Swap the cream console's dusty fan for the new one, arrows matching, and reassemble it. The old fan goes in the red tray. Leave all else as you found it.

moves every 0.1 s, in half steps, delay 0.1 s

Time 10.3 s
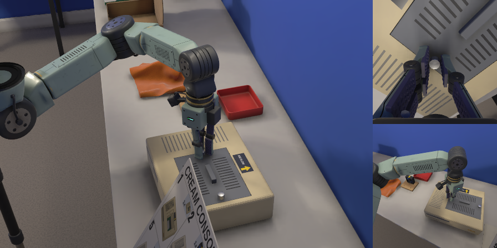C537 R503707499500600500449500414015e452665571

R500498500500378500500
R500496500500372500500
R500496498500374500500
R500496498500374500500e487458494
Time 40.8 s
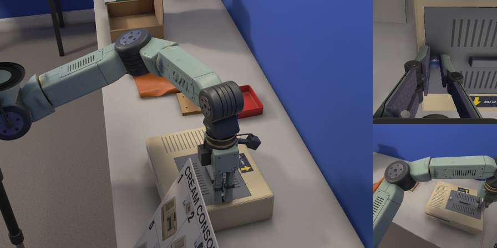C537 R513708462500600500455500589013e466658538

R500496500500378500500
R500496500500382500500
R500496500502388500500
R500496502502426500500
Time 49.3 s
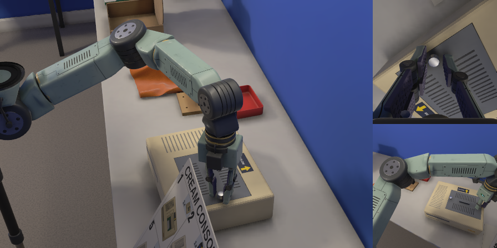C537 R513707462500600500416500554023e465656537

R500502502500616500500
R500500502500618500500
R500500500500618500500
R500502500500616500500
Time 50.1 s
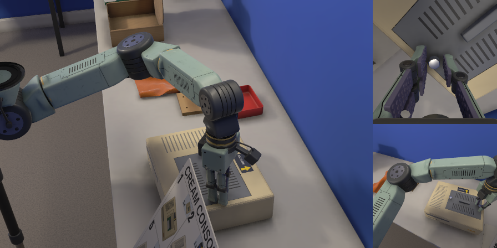C537 R513707462500600500563500577023e467663538

R500502500500616500500
R500502500500612500485
R500500500500576498500
R500498500500524498500
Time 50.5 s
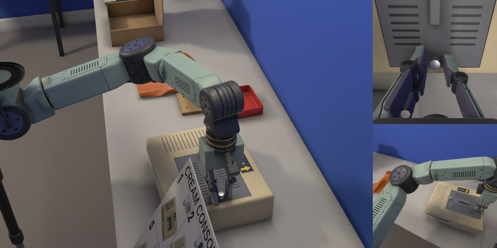C537 R513708462500600500600500510023e468666538

R500498500500460500500e502502498
R500498500500412502500
R500500500500384500500
R500500500500378500500
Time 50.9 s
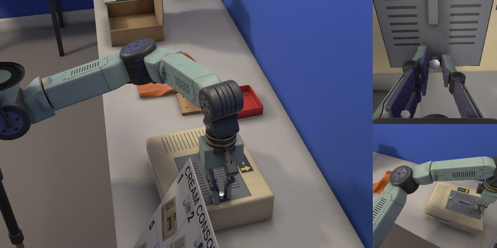C537 R513707462500600500590500543015e468665538

R500498500500378500500
R500498500500380500500
R500498500500380500500
R500498500500382500500
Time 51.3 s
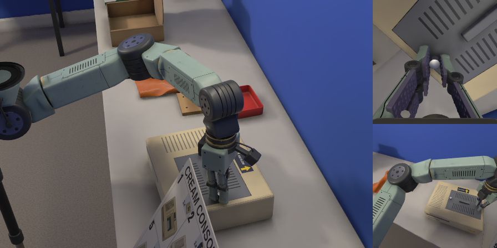C537 R513707462500600500526500597014e467661538

R500498500500380500500
R500498502500378500500
R500498502500380500500
R500498502502382500500
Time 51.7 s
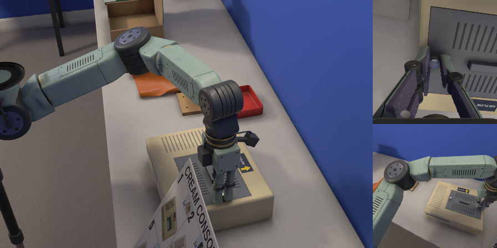C537 R513707462500600499445500583014e465657538

R500498502502380500500
R500498502502388500500e493482495
R500498502500428500500
R500498502500472500500
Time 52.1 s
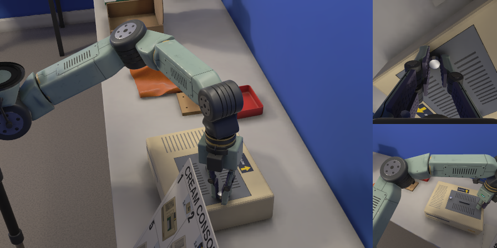C537 R513707461500600500402500519014e464653537

hold
hold
R498498502502502500510
R498498502502512500509
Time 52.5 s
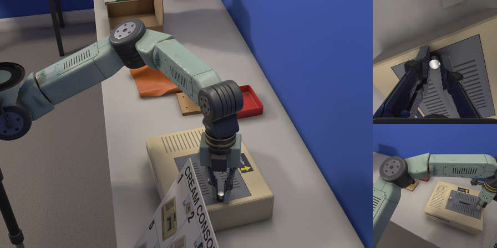C537 R513707461500600499401500513014e464653537

R500498502500552500500
R500500500500592500500
R500502502500614500500
R500502500500618500500
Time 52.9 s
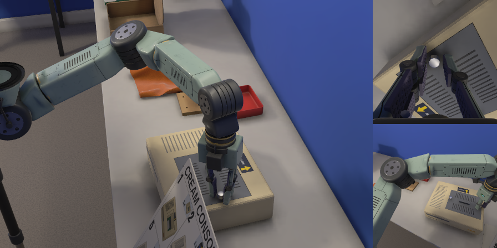C537 R513707462500600500416500554023e465656538

R500500500502618500500
R500500500502618500500
R500500500500620500500
R502502500500618500500
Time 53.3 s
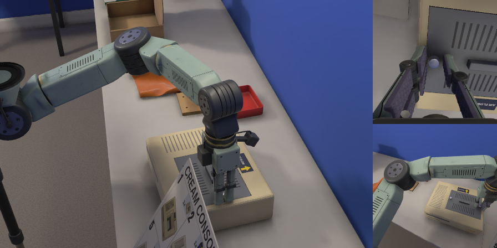C537 R513707462500600500484500599023e466660538

R502502500500618500500
R500500500500616500500
R500502500500618500500
R500502500500620500500
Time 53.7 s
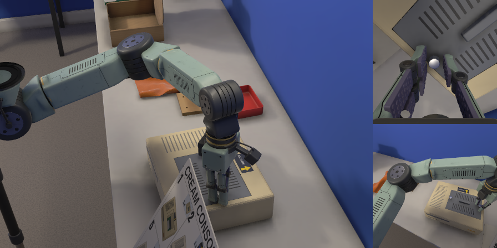C537 R513707462500600500563500577023e467664538

R500500498500618500500
R500500500500610500485
R500500500500572500500
R500500500500524500500
